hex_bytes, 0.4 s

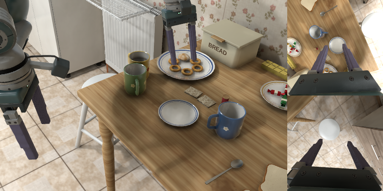R -197 433 413, 8 100 3, -1 3 -100, 80. L 118 435 712, 18 96 -19, -96 13 -25, 46. Camera 1438, 1 62 78, 100 -2 0

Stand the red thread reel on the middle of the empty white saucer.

8008008008008008000007255D18C29188F74AA6CC
